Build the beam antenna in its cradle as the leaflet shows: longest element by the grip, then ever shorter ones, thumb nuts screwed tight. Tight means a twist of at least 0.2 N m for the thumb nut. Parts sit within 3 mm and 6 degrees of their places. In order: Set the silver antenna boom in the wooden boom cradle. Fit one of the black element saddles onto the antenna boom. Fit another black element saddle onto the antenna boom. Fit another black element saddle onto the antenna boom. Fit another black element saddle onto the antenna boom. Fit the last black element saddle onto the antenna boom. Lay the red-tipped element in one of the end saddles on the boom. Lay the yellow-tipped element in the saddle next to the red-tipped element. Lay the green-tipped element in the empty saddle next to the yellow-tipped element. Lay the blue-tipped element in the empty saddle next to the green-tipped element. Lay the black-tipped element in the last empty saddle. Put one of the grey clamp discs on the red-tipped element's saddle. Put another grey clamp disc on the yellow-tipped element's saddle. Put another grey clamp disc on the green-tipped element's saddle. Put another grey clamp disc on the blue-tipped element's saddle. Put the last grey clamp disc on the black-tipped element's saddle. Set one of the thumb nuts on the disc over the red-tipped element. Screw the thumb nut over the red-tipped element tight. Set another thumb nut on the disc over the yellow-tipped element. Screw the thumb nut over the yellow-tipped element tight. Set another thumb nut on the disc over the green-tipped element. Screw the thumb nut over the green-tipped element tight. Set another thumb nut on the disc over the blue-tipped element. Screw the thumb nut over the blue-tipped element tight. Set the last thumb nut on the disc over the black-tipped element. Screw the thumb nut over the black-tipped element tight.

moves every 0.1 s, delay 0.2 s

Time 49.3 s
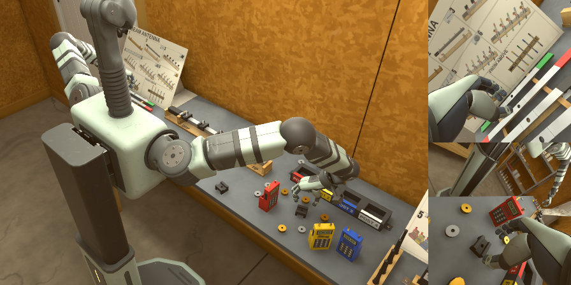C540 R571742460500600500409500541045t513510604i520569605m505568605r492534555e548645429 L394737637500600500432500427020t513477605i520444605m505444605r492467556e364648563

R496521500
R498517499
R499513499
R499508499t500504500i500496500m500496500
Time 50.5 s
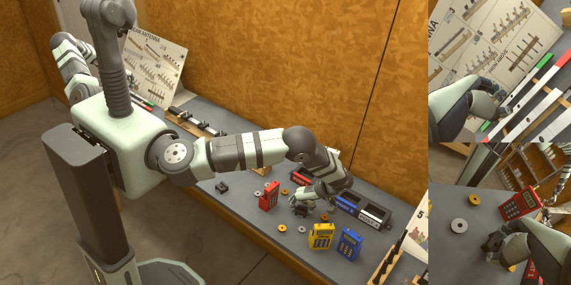C540 R570753460500600499409500541032t513518604i520562605m505562605r492534555e550654431 L394737637500600500432500427020t513477605i520444605m505444605r492467556e364648563

R499493500t501520495i499489498r500500498
R498483502501502500500t501517495i499490498m499490497r500500498
R496474510501506500500t500515496i500492499m500492498r500500498
R494469522500513500500t500513497i500494499m500493499r500500498
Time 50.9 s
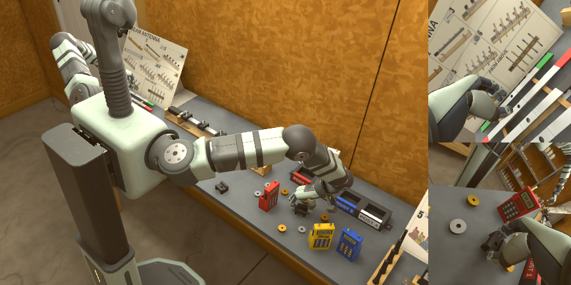C540 R570750461500600500410500543031t513518604i519562605m505561605r492534552e549651430 L394737637500600500432500427020t513477605i520444605m505444605r492467556e364648563

R492466533500518500500t500511498m500494499r500500498e494479489
R491466537500520500500t500510498i500495499r500500498e493481488
R489467538500521500500t500509498m500495498r500501498
R486469540500524501500i500496500m500495499
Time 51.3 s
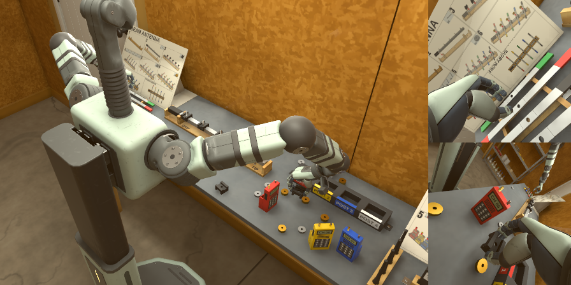C540 R567736474500600500423500563032t513517604i520562605m505561605r492534549e546641426 L394737637500600500432500427020t513477605i520444605m505444605r492467556e364648563

R482476542501527501500t500509499r500501499
R476487543501530500500t501511498i499495499r500501499
R472494543500532500500m500494498
R470497543500532500500t501510498r500501499
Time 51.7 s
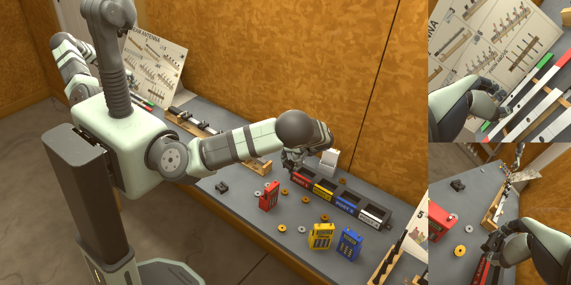C540 R559726493500600500454500589032t512517604i520562606m505562606r492535548e544635423 L394737637500600500432500427020t513477605i520444605m505444605r492467556e364648563

R469499542501533500500i500496499m500495498
R469500542501533500500e496495534
R466500541501533501500t501511498i500495499m500495499
R463499538501533501500t501512498m500494499
